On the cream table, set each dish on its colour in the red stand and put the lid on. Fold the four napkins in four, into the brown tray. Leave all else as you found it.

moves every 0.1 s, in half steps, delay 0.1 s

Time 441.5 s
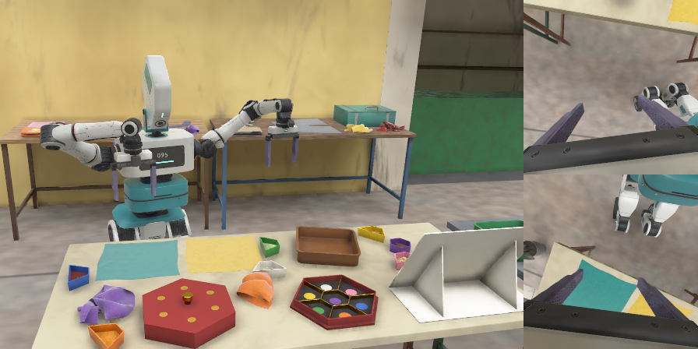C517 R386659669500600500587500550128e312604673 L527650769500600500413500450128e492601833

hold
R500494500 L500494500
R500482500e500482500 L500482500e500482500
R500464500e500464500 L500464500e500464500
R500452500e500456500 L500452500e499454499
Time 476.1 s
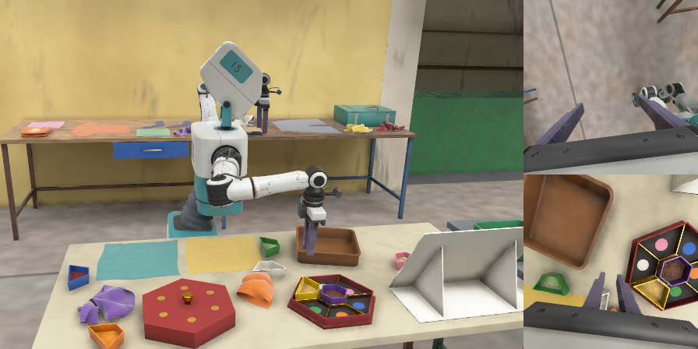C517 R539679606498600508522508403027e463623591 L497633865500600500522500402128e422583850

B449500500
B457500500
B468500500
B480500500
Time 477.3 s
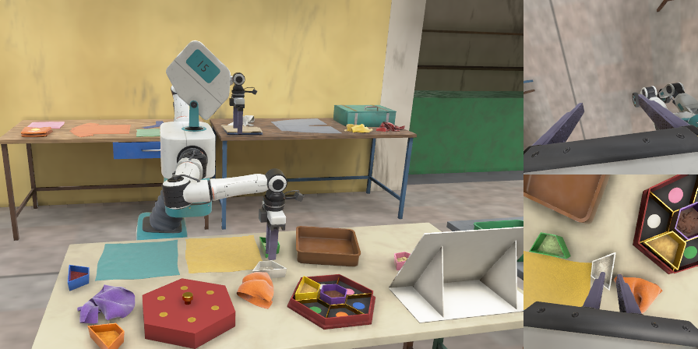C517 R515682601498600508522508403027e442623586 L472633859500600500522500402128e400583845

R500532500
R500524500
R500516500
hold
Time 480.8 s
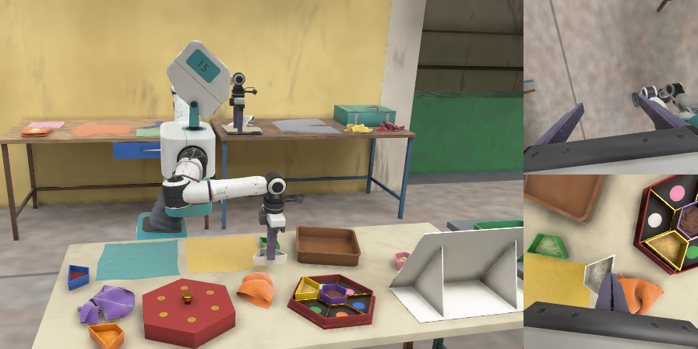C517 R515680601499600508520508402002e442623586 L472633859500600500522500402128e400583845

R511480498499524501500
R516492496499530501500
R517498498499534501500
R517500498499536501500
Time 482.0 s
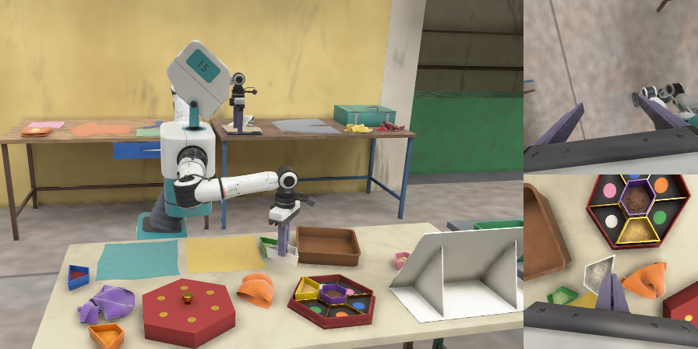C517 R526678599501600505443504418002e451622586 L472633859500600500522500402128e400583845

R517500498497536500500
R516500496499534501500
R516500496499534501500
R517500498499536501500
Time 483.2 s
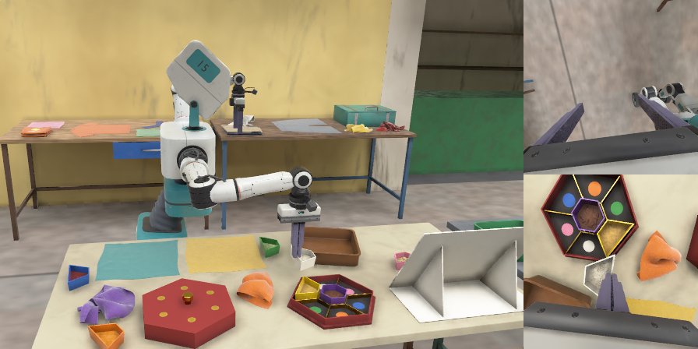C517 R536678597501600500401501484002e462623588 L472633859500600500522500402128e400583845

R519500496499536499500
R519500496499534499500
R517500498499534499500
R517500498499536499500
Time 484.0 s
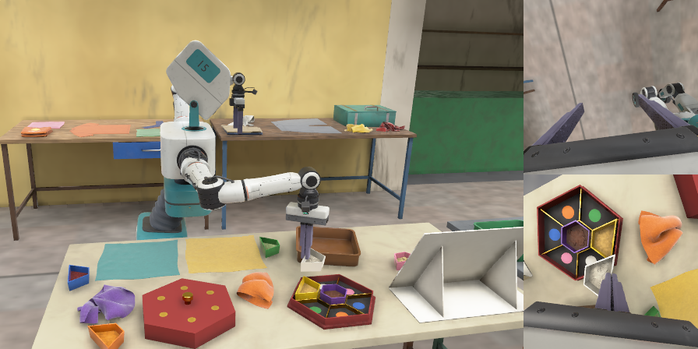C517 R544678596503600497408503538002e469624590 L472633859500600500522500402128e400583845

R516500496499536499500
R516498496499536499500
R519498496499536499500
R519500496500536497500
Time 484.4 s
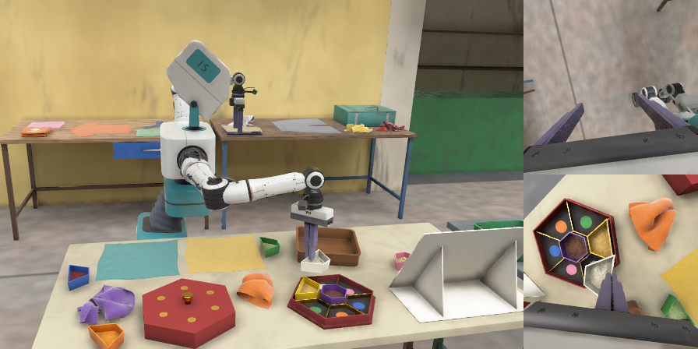C517 R548678595503600496422505562002e472625592 L472633859500600500522500402128e400583845

R517500498499536499500
R516500496499534499500e514494506 Le499500499
R517500498497534497500
R516498496499536496500
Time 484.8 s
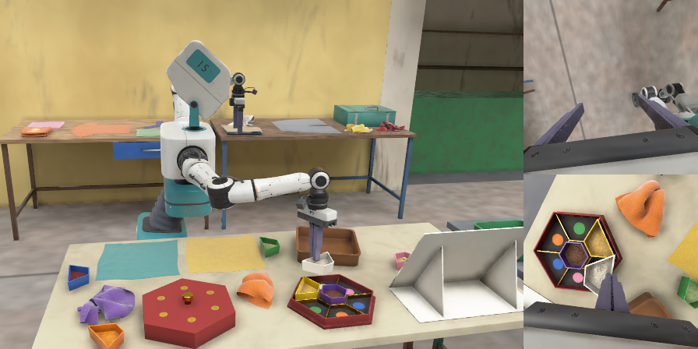C517 R551678594503600494441506581002e476624593 L472633859500600500522500402128e400583845

R516500496499536499500
R517500498499536499500
R517502498499534499500
R514506498499530499500
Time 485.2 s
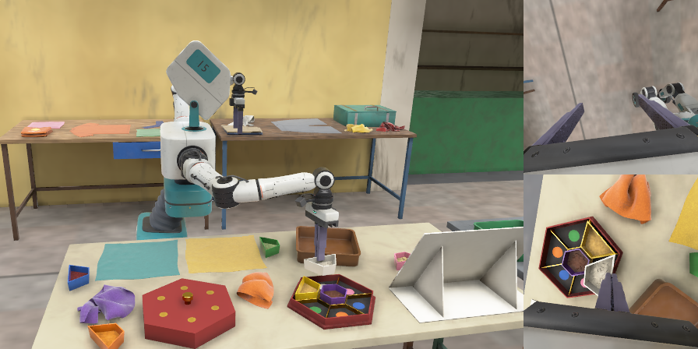C517 R555678594502600493466507594002e480624595 L472633859500600500522500402128e400583845

R509516497499522499500
R506524497499514499500
R503522500
R501516501501502499500
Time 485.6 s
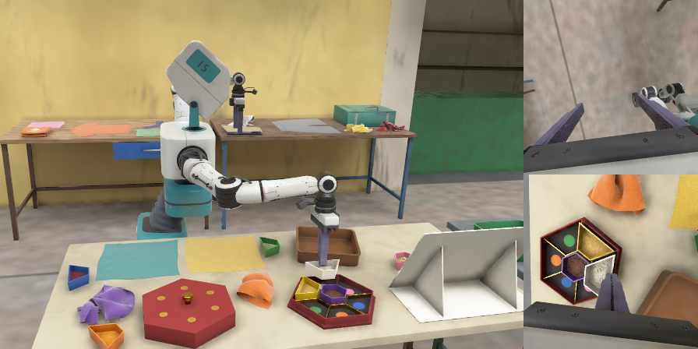C517 R556683593502600492477508597002e481625596 L472633859500600500522500402128e400583845

R500508500
hold
R500500500
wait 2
R500502500499500501500
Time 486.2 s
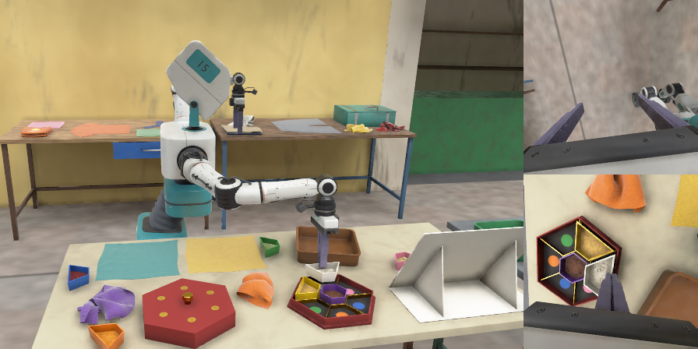C517 R556684593502600492478508597002e480625596 L472633859500600500522500402128e400583845

R500506500
R500514500
R500518497
R500518497
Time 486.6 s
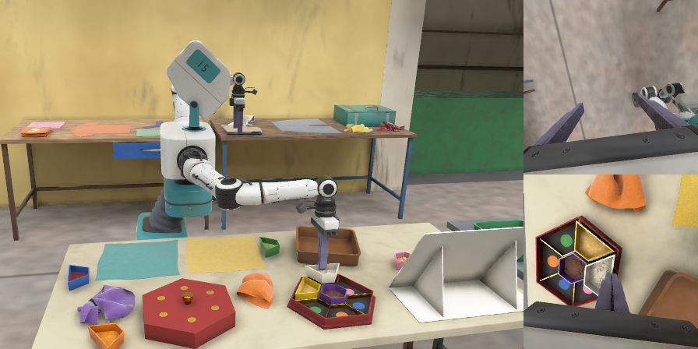C517 R556686593502600492478508597002e480626596 L472633859500600500522500402128e400583845

R499518499
R500518500
R500516500
R500516500
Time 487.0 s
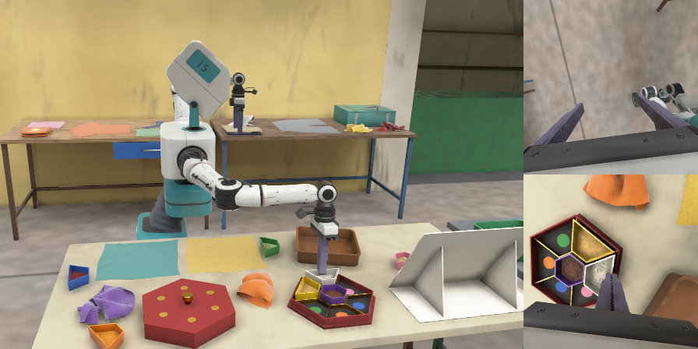C517 R556690593502600492478508597002e480627596 L472633859500600500522500402128e400583845

R500516500
R500512500
R500506500
hold
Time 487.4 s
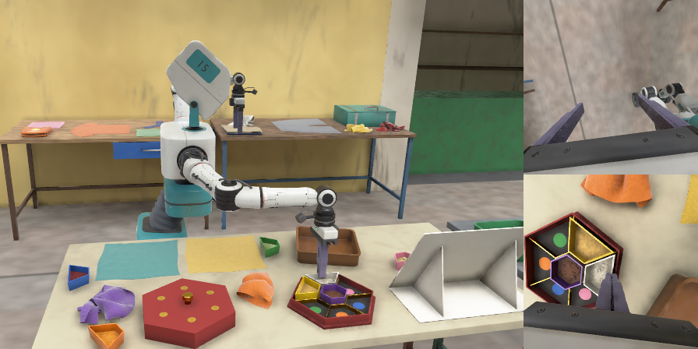C517 R556693593502600492478508597002e480627596 L472633859500600500522500402128e400583845

hold
R500500500500500500511
hold
hold
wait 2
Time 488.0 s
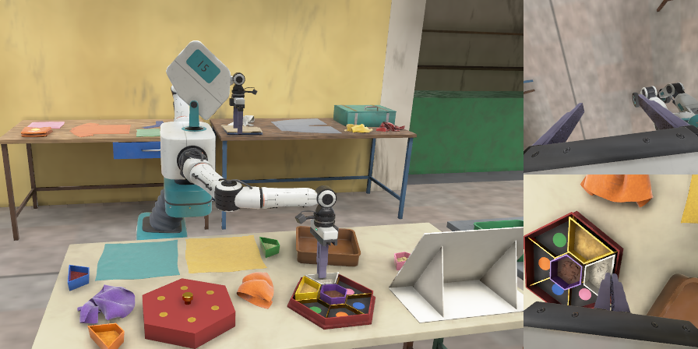C517 R556693593502600492478508597013e480627596 L472633859500600500522500402128e400583845

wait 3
R499494501
R499484501
R500468500
R500456500
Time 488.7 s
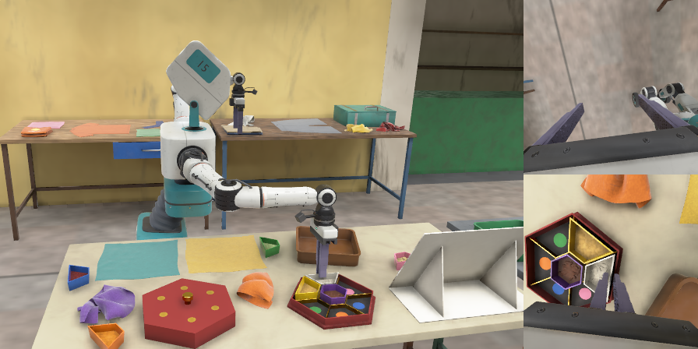C517 R556691593502600492478508597013e480627596 L472633859500600500522500402128e400583845

R500450500
R500448500
R493452495
R479460489
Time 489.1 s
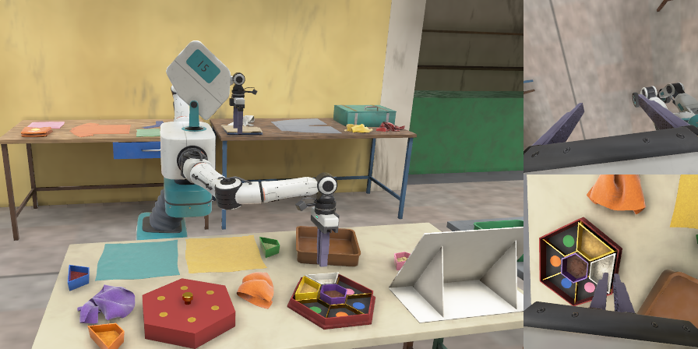C517 R556679593502600492478508597013e480625596 L472633859500600500522500402128e400583845

R457474477
R438484468501500501503
R421494462
R414498460
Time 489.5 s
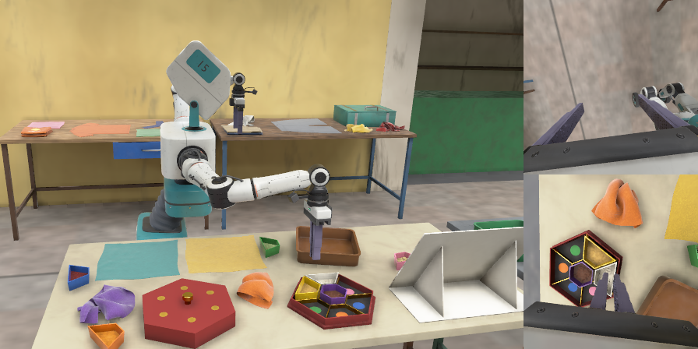C517 R545674587502600492478508597013e469624590 L472633859500600500522500402128e400583845

R412500459
R414500457500500500504
R412500456
R411500457501500501505
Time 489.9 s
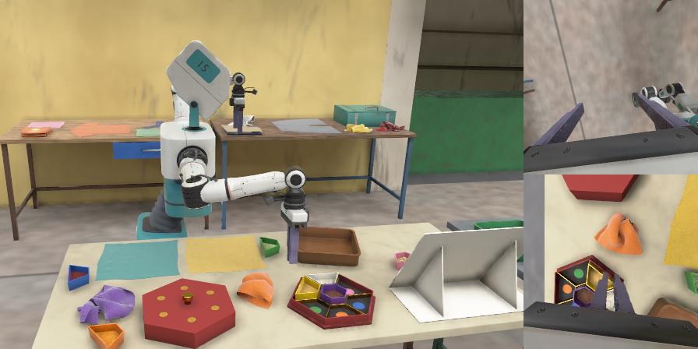C517 R526674578502600492478508597013e449622586 L472633859500600500522500402128e400583845

R412500459e422500499
R414498457
R414498457
R411500457
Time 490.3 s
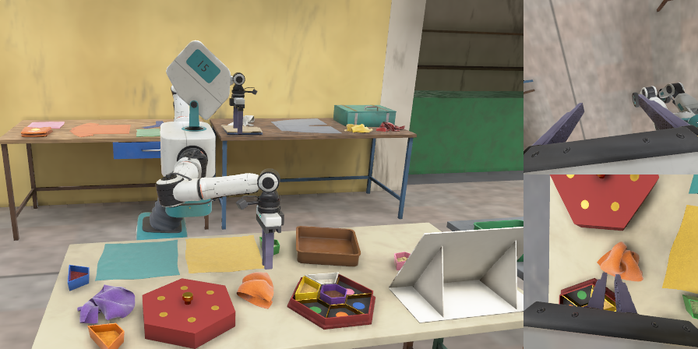C517 R507674568502600492478508597018e431621587 L472633859500600500522500402128e400583845

R412500459e432504514
R414498457499500501503
R412500456
R411500457500498500504
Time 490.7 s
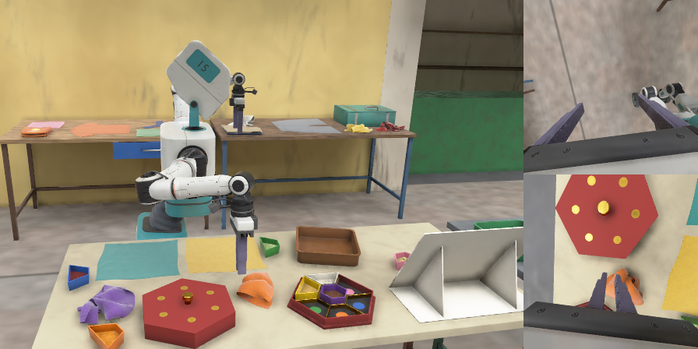C517 R488674559502600492477508597018e415621591 L472633859500600500522500402128e400583845

R412500459e445504523
R414498457e452506522
R414498457e460506521
R411500457
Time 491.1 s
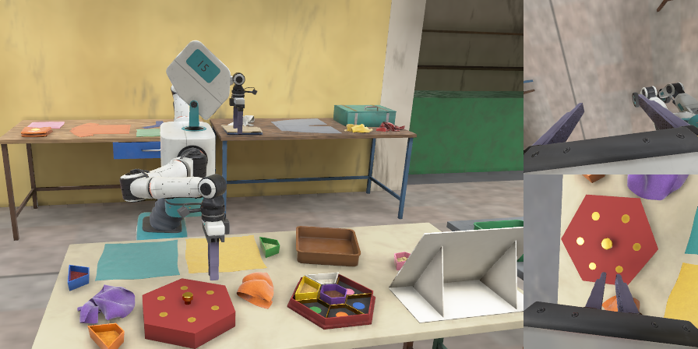C517 R468673549502600492476508597022e404622596 L472633859500600500522500402128e400583845

R411500457
R414498457500500503503
R414500457e481500512
R414500457e481506515
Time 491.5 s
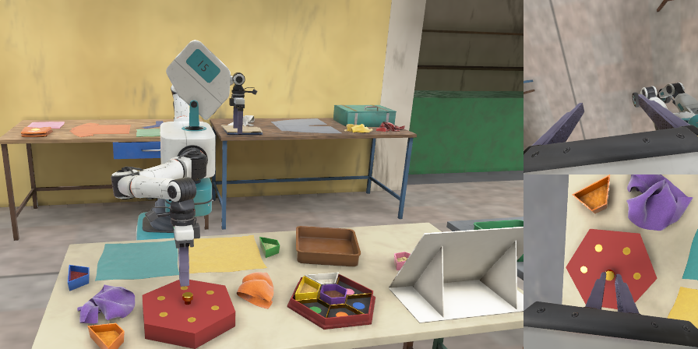C517 R449674540502600493476507597023e398622600 L472633859500600500522500402128e400583845

R412500456
R414498457
R414498457
R411500457
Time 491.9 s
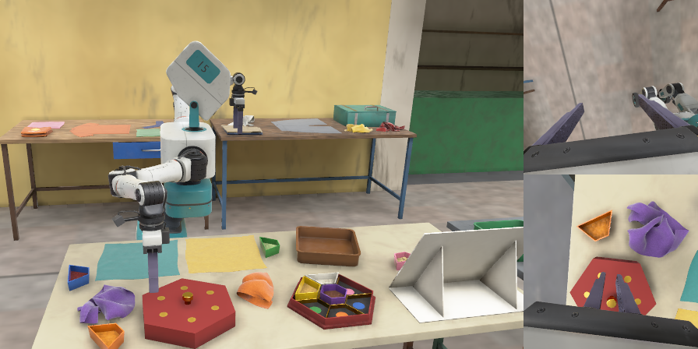C517 R427674529502600493476507597025e396621602 L472633859500600500522500402128e400583845

R411500457499500501503
R415500459
R426508462
R440516468
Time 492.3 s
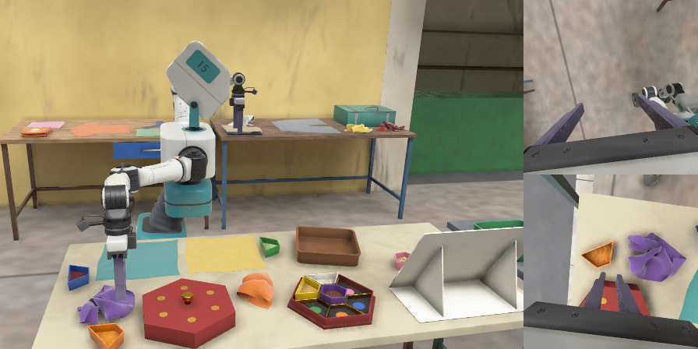C517 R410674521502600493476507597028e400619599 L472633859500600500522500402128e400583845

R464530479499500501500
R483542491
R496548496
R499546499
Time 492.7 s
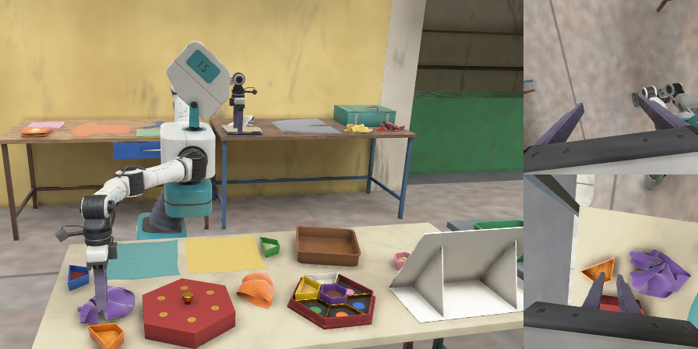C517 R403681518502600493476507597028e402622598 L472633859500600500522500402128e400583845

R500536500
R500522500
hold
hold
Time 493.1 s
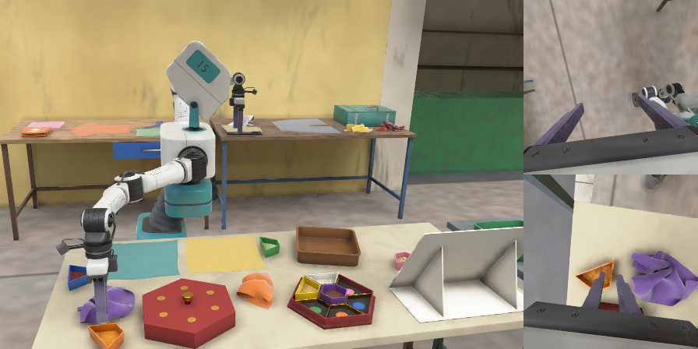C517 R403688518501600492476508597028e401625598 L472633859500600500522500402128e400583845

R500500500
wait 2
R500504500
R499510499
R499518499
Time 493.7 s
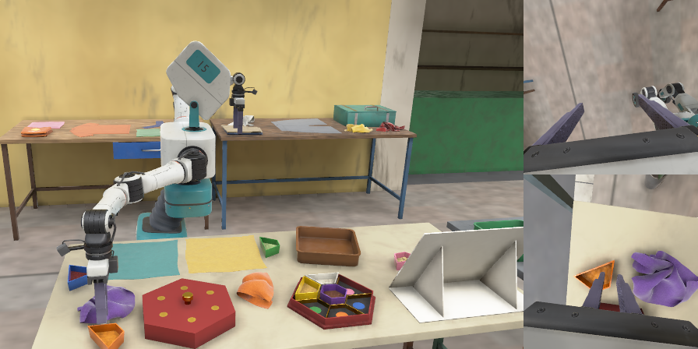C517 R403689518501600492476508597028e401625598 L472633859500600500522500402128e400583845

R499524499
R497528500499498499500
R497526500
R497520500
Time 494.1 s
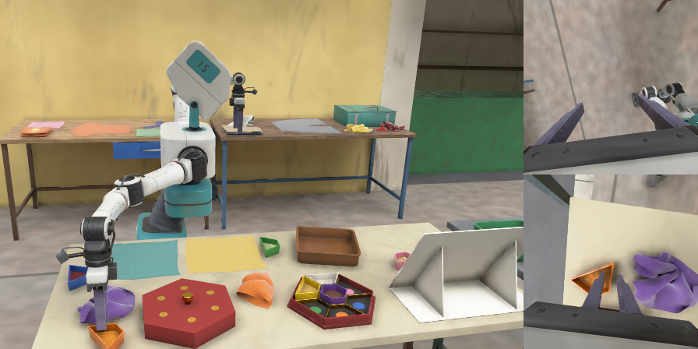C517 R403695518502600492476508597028e401629598 L472633859500600500522500402128e400583845

R499512499
R499506499
hold
hold
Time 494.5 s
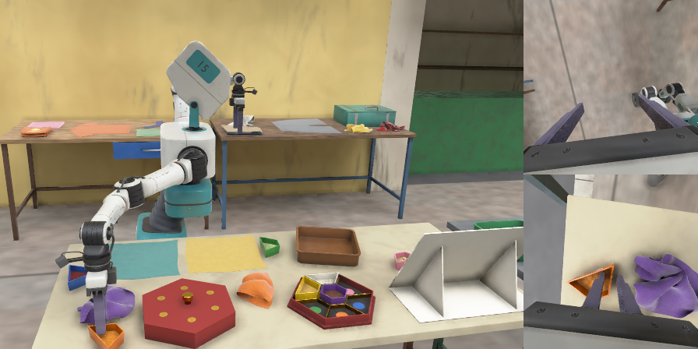C517 R402696517502600492476508597028e401629598 L472633859500600500522500402128e400583845

hold
R500500500500500500492
hold
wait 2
R500500500500500500492
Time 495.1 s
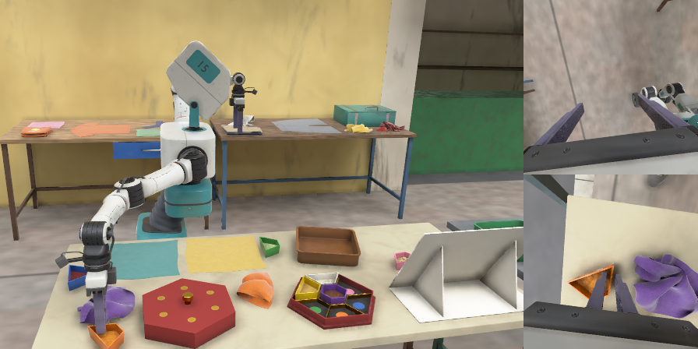C517 R402696517502600492476508597020e401629598 L472633859500600500522500402128e400583845

hold
R500500500500500500495
hold
R500500500500500500497
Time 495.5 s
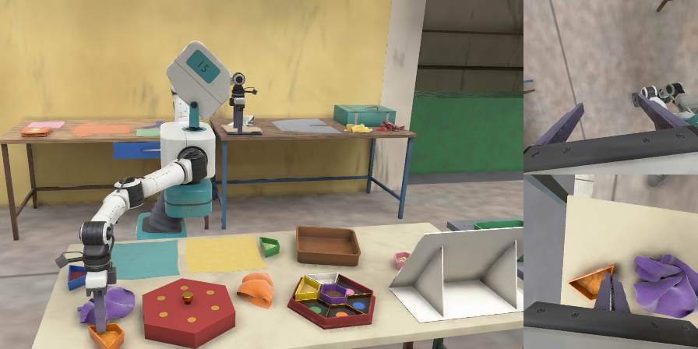C517 R402696517502600492476508597004e401629598 L472633859500600500522500402128e400583845

hold
hold
hold
R500492500e503506497
R500482500e501498499
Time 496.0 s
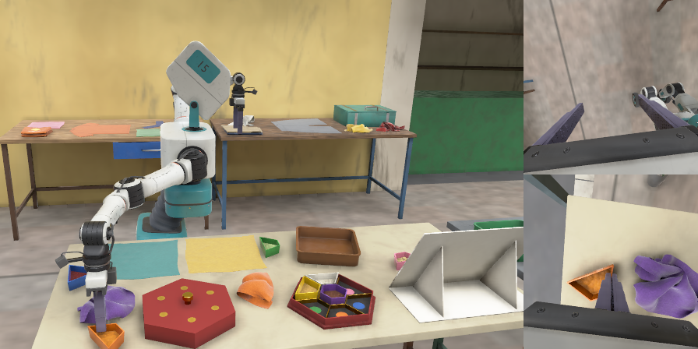C517 R402696517502600492476508597002e402630598 L472633859500600500522500402128e400583845

R503468500
R501456501
R500448500
R500444500
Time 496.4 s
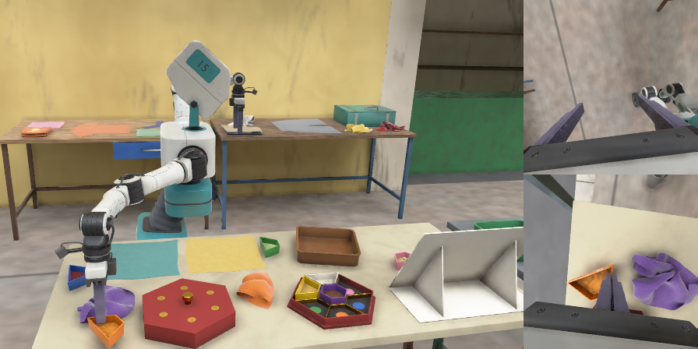C517 R402687517502600492476508597002e402625598 L472633859500600500522500402128e400583845

R500444500
R500446500
R510452502503498500500
R523460504503494500500
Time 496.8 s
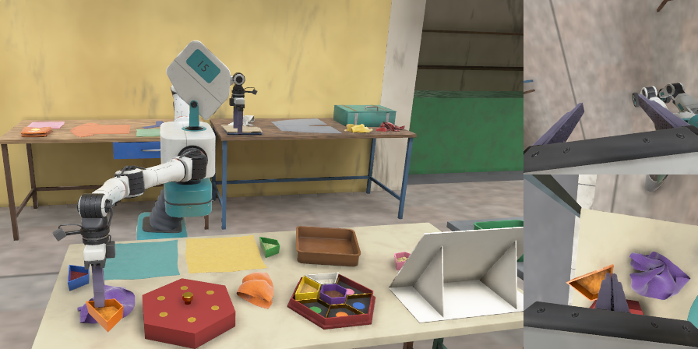C517 R403675518502600493475508596002e404618597 L472633859500600500522500402128e400583845

R544474506500486500500
R561486509500482500500
R570496511500480500500
R577500513500476500500
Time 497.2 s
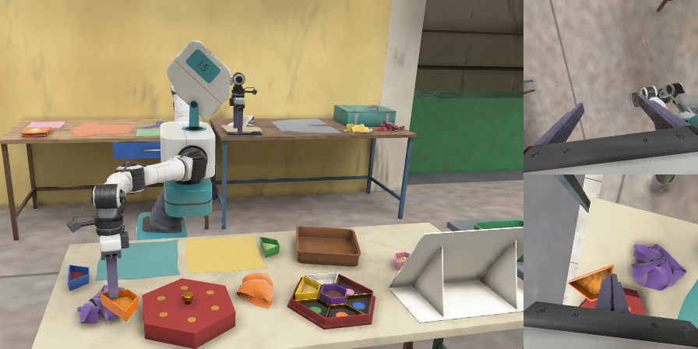C517 R415671519502600493463507593002e403617597 L472633859500600500522500402128e400583845

R580502513500476497500e506514495
R580502513500476497500
R580502513500476500500
R580500513500476500500
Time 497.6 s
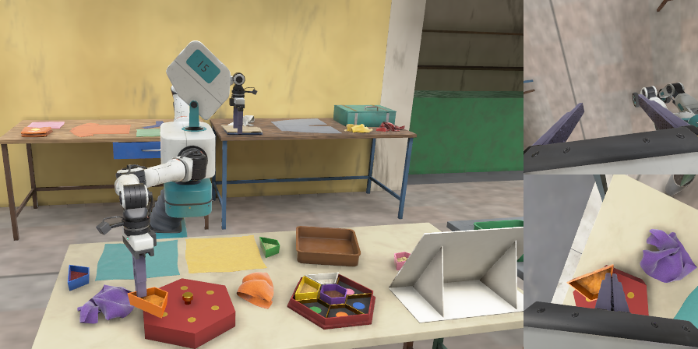C517 R433672522504600493446508584002e405619596 L472633859500600500522500402128e400583845

R580500513501478499500
R580502513501478499500
R580502513499476499500
R580502513499476499500e529508487
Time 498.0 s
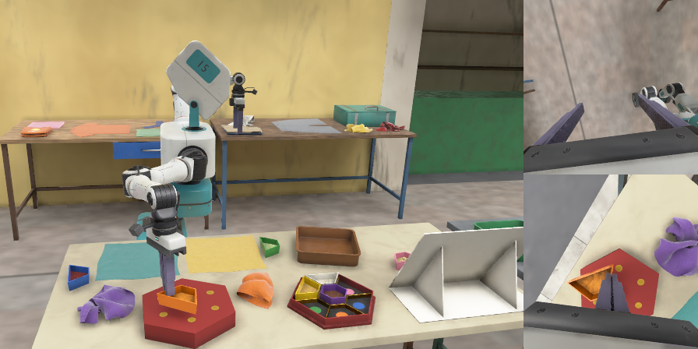C517 R451672525505600494432508573002e411618593 L472633859500600500522500402128e400583845

R580500513501476499500e539506483
R580500513501476499500e542506483
R580502513500476500500
R580502513499478499500
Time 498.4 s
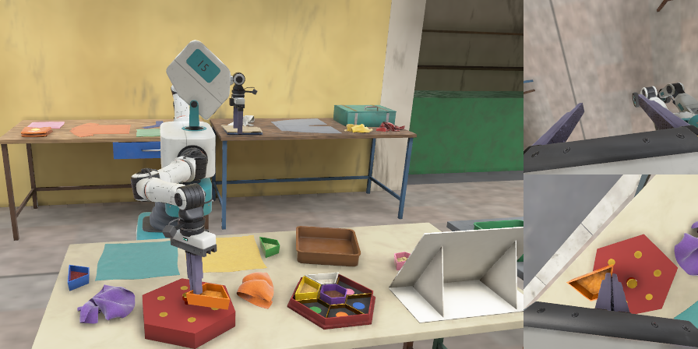C517 R468672528506600496420507560002e420620590 L472633859500600500522500402128e400583845

R580500513499478499500
R579500514500476500500
R580500513500476500500
R579502511499478499500
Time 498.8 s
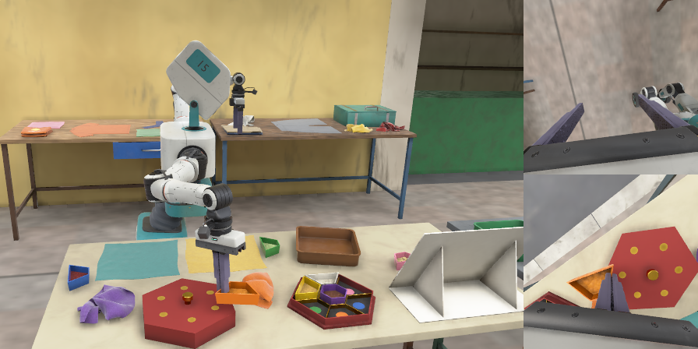C517 R486672531507600497411507545002e431619587 L472633859500600500522500402128e400583845

R575502513499478499500
R568500511500480500500e558512495
R551500508500486500500e548512496
R532500505499490499500e527502497
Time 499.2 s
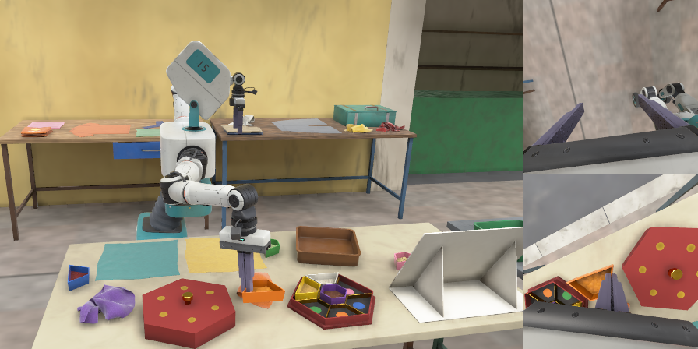C517 R501673533507600498405507531002e443620586 L472633859500600500522500402128e400583845

R514500501
hold
R500500500501500499500
hold
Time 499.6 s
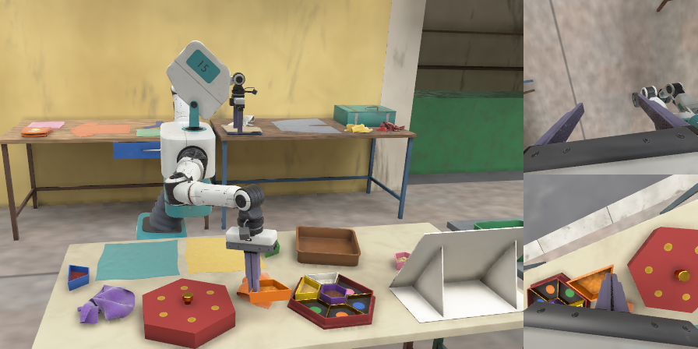C517 R502673534508600498405508529002e444620586 L472633859500600500522500402128e400583845

hold
B501500500
B507500500
B519500500
B533500500
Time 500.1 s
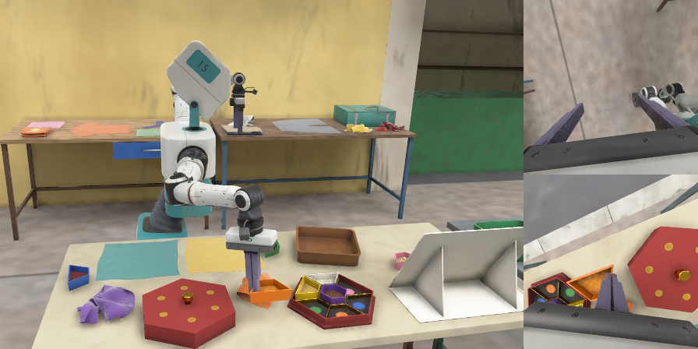C517 R504673534509600498405509529002e447620587 L473633859500600500522500402128e403583846

R504500502500500503500 B546500500
B554500501
B559500501
B561500500
